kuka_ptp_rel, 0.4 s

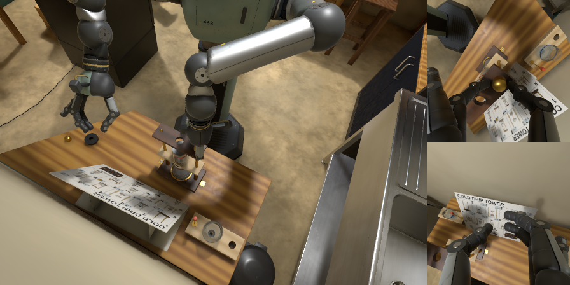R joints 140 60 -124 125 -65 -12 -120, 591 -299 441, 67 0 -74, 1 -100 1, 19, tips 0 -20 144, 23 18 146, 0 18 146, -23 102 129. L joints 117 2 -114 82 -71 29 4, 553 -22 330, 1 0 -100, 97 26 1, 31, tips 0 25 145, 23 -101 131, 0 -24 146, -23 -102 130. Torso joints 793. Base. Camera 900 13 1039, -46 2 -89, -13 99 9

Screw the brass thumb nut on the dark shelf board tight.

R: PTP_REL {A1 0.17, A2 -0.03, A3 0.09, A4 -0.09, A5 -0.14, A6 0.24, A7 0.00}
R: GRIP(19.6)
L: PTP_REL {A1 0.62, A2 0.13, A3 -0.53, A4 0.45, A5 0.73, A6 0.51, A7 47.68}
L: GRIP(33.0)
L: SET_index({index_x 0.0, index_y -1.3, index_z -1.3})
L: SET_ring({ring_x 0.0, ring_y 0.1, ring_z 1.2})
SET_torso({t1 -1.8})
